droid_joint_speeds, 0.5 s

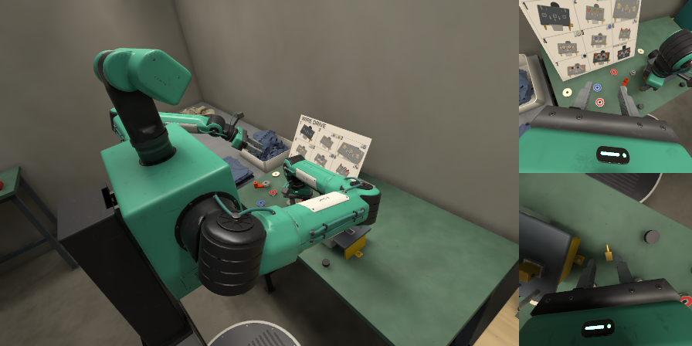R joints 68 -4 -97 75 -104 87 -134, 486 129 52, -13 -11 -99, -57 82 -2, 38. L joints 72 95 -89 130 -106 28 8, 490 373 258, 63 -40 -67, -54 -84 0, 50. Torso joints 777. Base. Camera -4 -575 851, 37 74 -56, 82 -54 -18

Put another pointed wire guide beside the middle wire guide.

[-0.07, -0.02, -0.04, -0.06, -0.03, -0.08, -0.03, 0.66, 0.00, 0.00, 0.00, 0.00, 0.00, 0.00, 0.00, 0.55, 0.000, 0.000, 0.000, 0.000]
